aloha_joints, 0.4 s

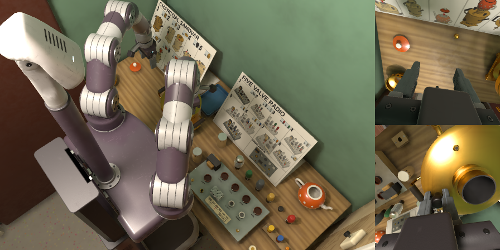R joints -44 46 13 92 1 29 -117, 368 110 238, -1 -1 -100, 33 94 -1, 20. L joints 39 43 38 69 0 29 -39, 403 462 183, 1 0 -100, 0 -100 0, 66. Torso joints 880. Base. Camera -80 -465 1483, 28 37 -88, 78 -62 -2
[0.672, 0.756, 0.671, 1.203, 0.004, 0.499, -0.676, 0.71, -0.766, 0.811, 0.223, 1.610, 0.010, 0.509, -2.050, 0.22, 0.880, 0.000, 0.000, 0.000]

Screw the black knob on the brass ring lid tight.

[0.672, 0.757, 0.670, 1.202, 0.004, 0.499, -0.676, 0.71, -0.765, 0.806, 0.237, 1.601, 0.013, 0.503, -1.137, 0.00, 0.880, 0.000, 0.000, 0.000]
